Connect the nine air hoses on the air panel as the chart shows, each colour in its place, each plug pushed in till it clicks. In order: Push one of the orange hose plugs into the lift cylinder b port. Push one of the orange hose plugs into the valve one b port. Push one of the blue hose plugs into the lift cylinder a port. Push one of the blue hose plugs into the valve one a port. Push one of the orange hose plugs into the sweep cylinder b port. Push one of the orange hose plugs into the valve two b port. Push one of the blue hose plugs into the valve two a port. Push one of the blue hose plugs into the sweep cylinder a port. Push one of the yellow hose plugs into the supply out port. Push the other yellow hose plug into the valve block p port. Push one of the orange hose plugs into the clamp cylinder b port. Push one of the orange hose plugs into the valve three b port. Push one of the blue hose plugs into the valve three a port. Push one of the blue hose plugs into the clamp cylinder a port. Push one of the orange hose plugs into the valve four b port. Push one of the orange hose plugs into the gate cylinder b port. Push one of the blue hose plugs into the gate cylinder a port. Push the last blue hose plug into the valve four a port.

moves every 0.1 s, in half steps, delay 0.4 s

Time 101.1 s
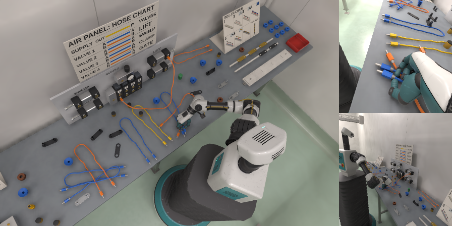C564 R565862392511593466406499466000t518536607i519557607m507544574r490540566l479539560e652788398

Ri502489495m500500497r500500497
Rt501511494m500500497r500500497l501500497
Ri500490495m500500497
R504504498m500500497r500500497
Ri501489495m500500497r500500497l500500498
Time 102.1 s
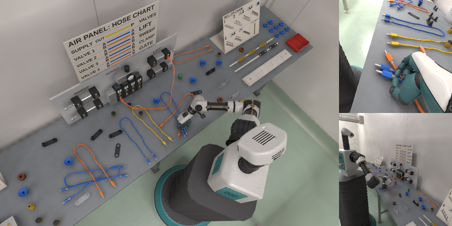C564 R566863392512593466406499466000t518538605i520554606m507544566r490540559l479539553e652788398

R503498499
R503490499i501488494l500501499
R503476499r500501499
R501464498
R498454499t501513492i501488493r500501499
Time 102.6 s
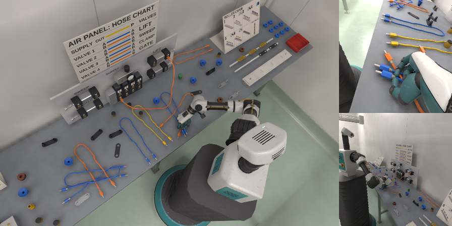C564 R566862392512593466406499466000t518538606i520555606m507545563r490541557l479541552e652787398

R498450499r500502499
R497462498
hold
R498496496t501510494i502491495l500501500
Rt501506497i501495498
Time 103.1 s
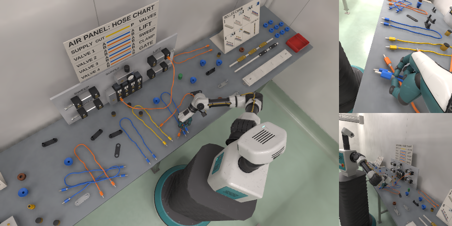C564 R566853393512593466406500466000t518537606i519554607m507545563r490543556l478541551e653775406

hold
hold
hold
hold
hold
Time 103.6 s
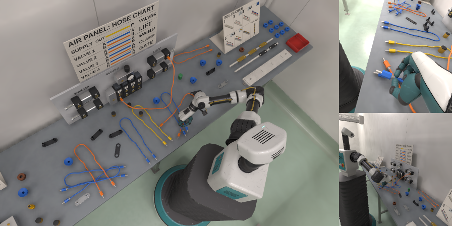C564 R566852392512593466406500466000t517537607i519554607m507545562r490544556l478542551e652771409

R505490503491504492500
R512478510481510485500
R515462521471516479500
R511448527466520475500
R500430533463526469500t501507496i501494497
R488418537464530464500
R475412539467534459500t501508496i501493497
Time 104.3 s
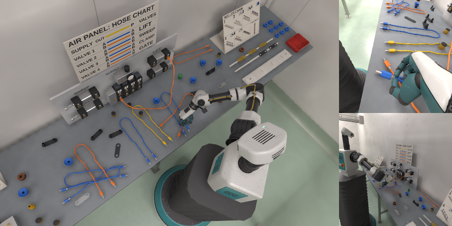C564 R569849394517588456404504471000t517537607i519554607m507545562r490544556l478542551e649764414

R470414538471534457500t501507496i501494497
R470422538478534453500
R472428539486534452500t501508496
R475438539493534452500
R475446539496534455500t501509495i501492496
